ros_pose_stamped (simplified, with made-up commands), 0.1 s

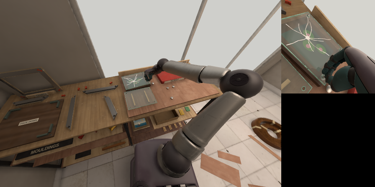R 600 58 80, 0 0 -100, 86 51 0, 0, tips 11 45 120, 22 50 122, 6 54 123, -10 43 56, -22 41 51. Base. Camera 19 149 613, 64 -3 -77, -5 -100 0
pose: {position: {x: 0.5997, y: 0.0581, z: 0.0802}, orientation: {x: 0.497, y: 0.868, z: 0.001, w: 0.002}}
gripper: {position: 0.0000}
thumb: {thumb_x: 0.0109, thumb_y: 0.0450, thumb_z: 0.1198}
index: {index_x: 0.0222, index_y: 0.0504, index_z: 0.1223}
middle: {middle_x: 0.0062, middle_y: 0.0544, middle_z: 0.1226}
ring: {ring_x: -0.0101, ring_y: 0.0428, ring_z: 0.0559}
little: {little_x: -0.0218, little_y: 0.0415, little_z: 0.0508}
base: {forward: 0.0000, left: 0.0000, turn_left: 0.000}

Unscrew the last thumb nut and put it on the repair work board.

pose: {position: {x: 0.5996, y: 0.0585, z: 0.0904}, orientation: {x: 0.497, y: 0.868, z: 0.002, w: 0.000}}
gripper: {position: 0.0006}
thumb: {thumb_x: 0.0156, thumb_y: 0.0408, thumb_z: 0.1224}
index: {index_x: 0.0226, index_y: 0.0559, index_z: 0.1243}
middle: {middle_x: 0.0061, middle_y: 0.0566, middle_z: 0.1241}
ring: {ring_x: -0.0102, ring_y: 0.0415, ring_z: 0.0608}
little: {little_x: -0.0211, little_y: 0.0405, little_z: 0.0547}
